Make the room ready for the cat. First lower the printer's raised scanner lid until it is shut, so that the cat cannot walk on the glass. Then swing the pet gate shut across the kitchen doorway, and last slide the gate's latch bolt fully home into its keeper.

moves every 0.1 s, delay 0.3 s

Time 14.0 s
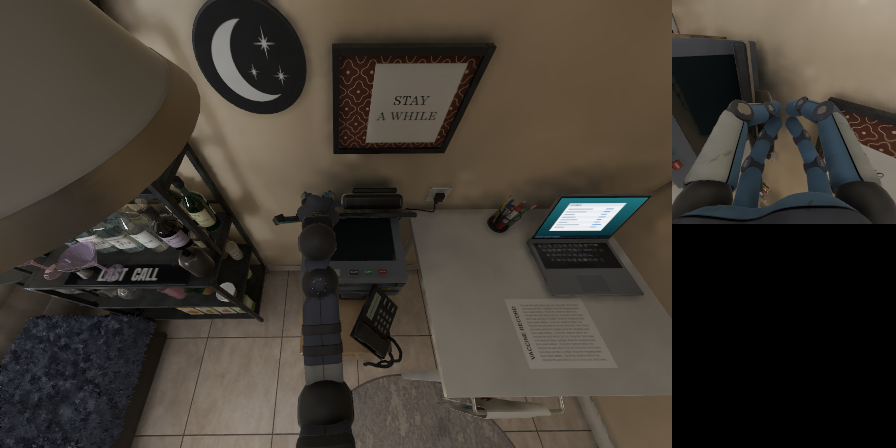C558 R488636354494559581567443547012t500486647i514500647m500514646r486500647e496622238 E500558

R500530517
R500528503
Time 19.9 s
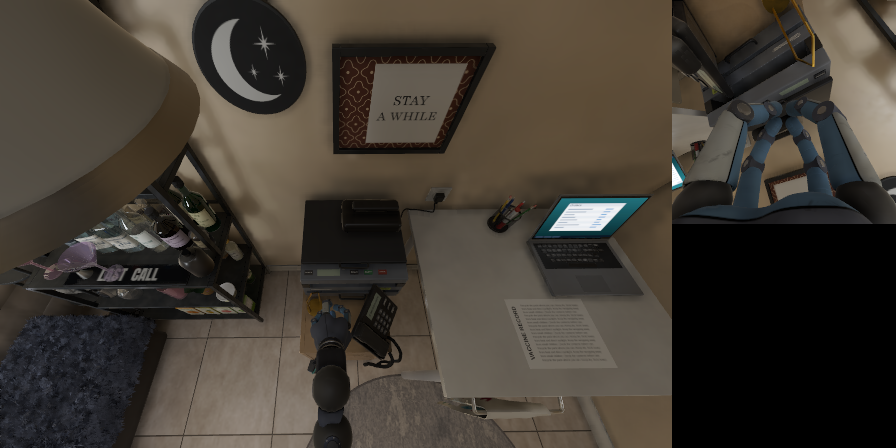C558 R496679286497572570469433567012t500486646i514500647m500514646r486500647e500642178 E500558

R505503468497488488500
R505503469497489489500
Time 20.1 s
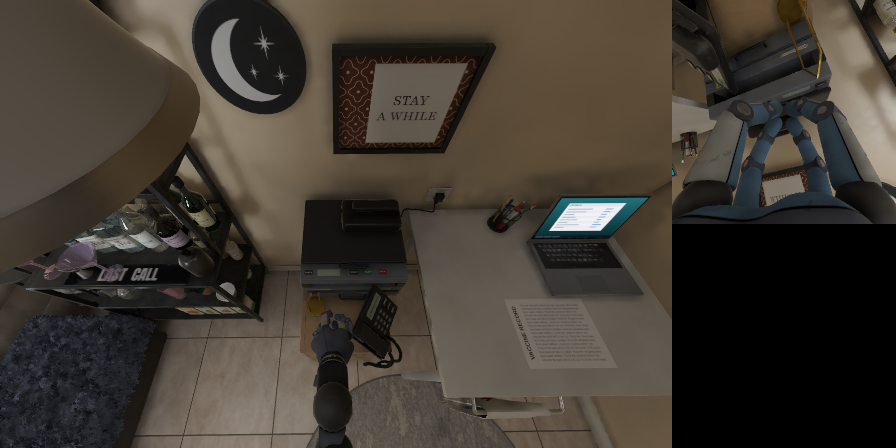C558 R497679279498572570456437564012t500486646i514500647m500514646r486500647e500642171 E500558

R504502474498491490500
R502502480498493492500
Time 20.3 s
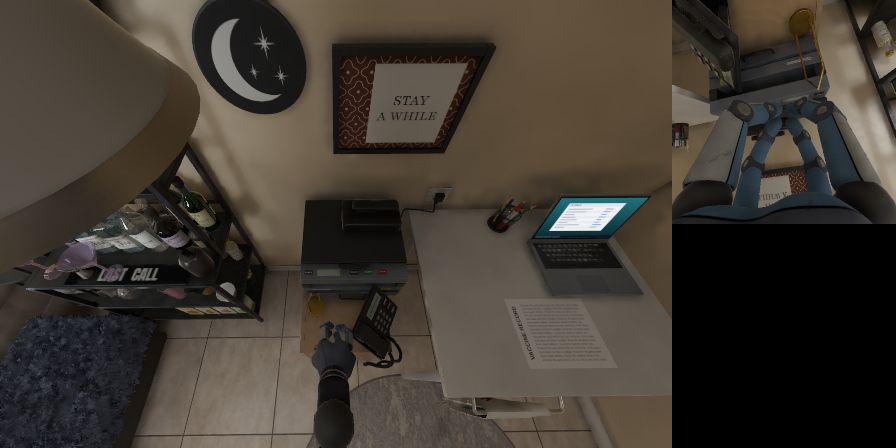C558 R498680272499573568445443560012t500486646i514500647m500514646r486500647e500640164 E500558

R502501489499495495500
hold
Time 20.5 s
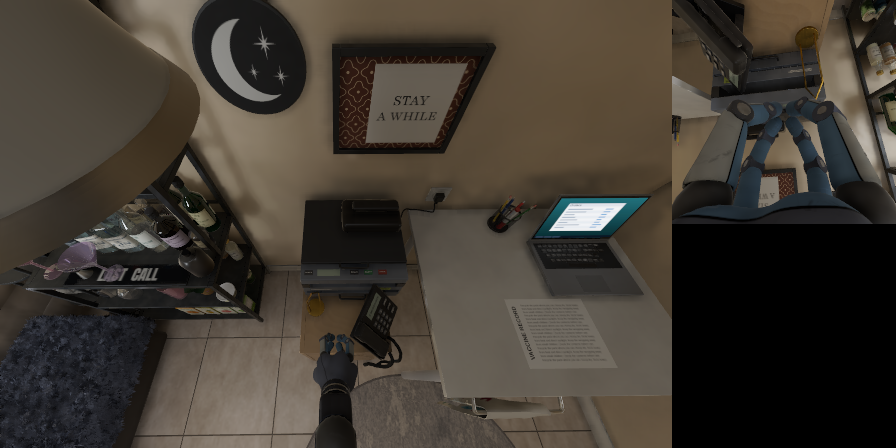C558 R499681265499575566436449557012t500486646i514500647m500514646r486500647e500639158 E500558

R500500499
hold
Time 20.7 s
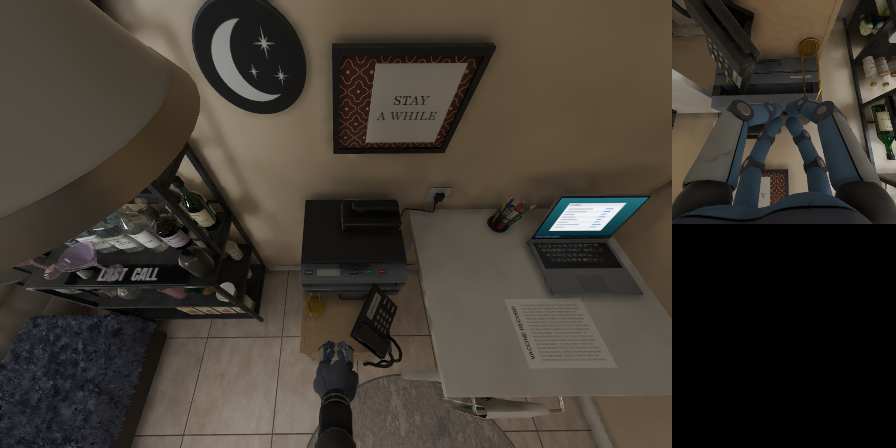C558 R500681262500575566430453554012t500486646i514500647m500514646r486500647e501638154 E500558

hold
B499498497
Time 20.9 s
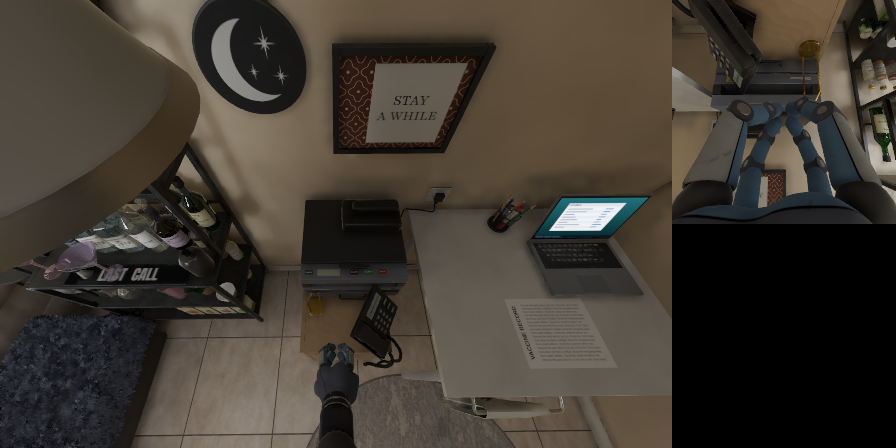C558 R500681261500575566429454553012t500486646i514500647m500514646r486500647e500637153 E500558

B498493491
B495485481
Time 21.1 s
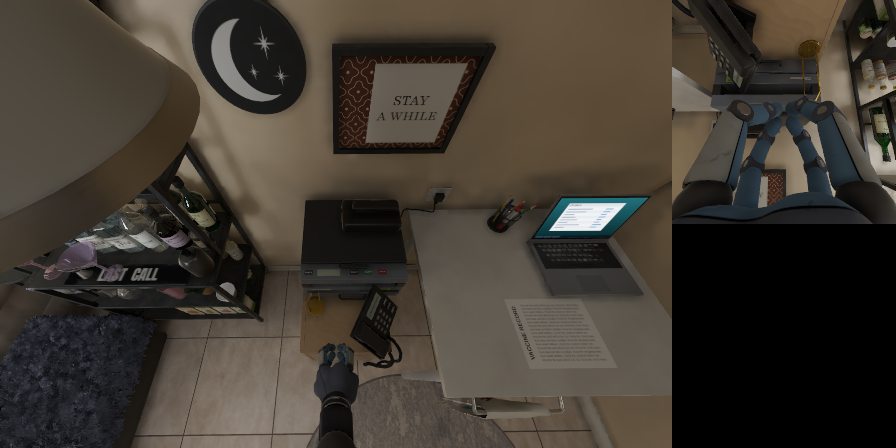C558 R500681261500575566429454553012t500486646i514500647m500514646r486500647e500637153 E500558

B492477471
B489469462
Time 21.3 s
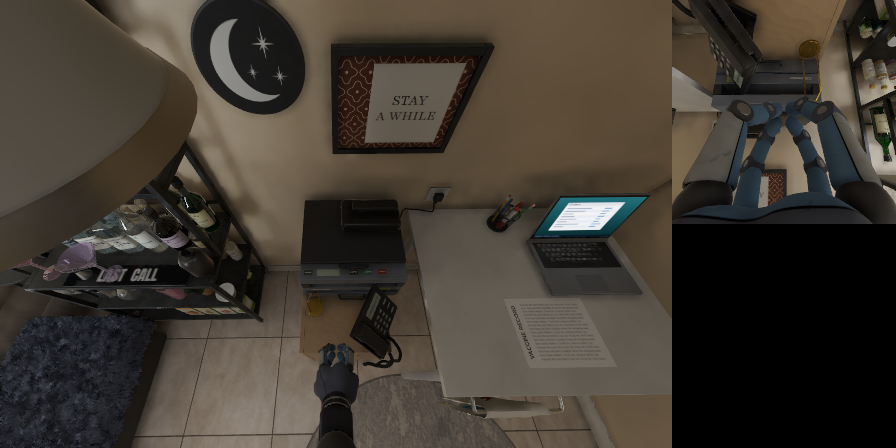C558 R500681261500575566429454553012t500486646i514500647m500514646r486500647e500637153 E500558

B487463454
B485457446
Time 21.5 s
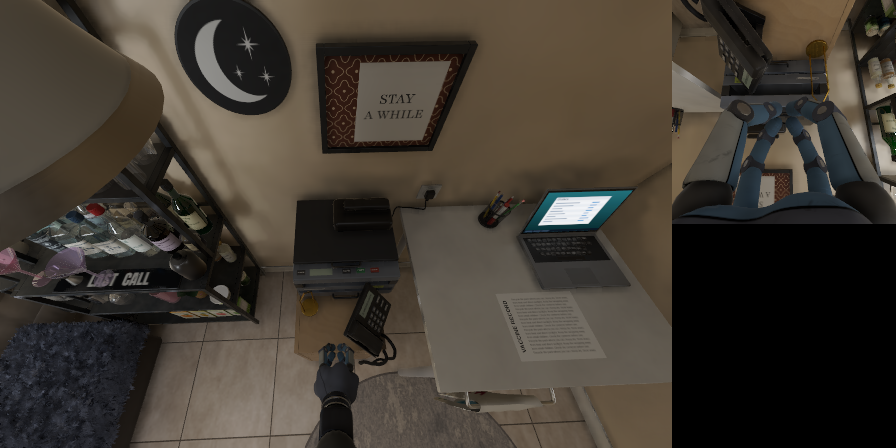C558 R500681261500575566429454553012t500486646i514500647m500514646r486500647e499637153 E500558

B483452439
B480448433
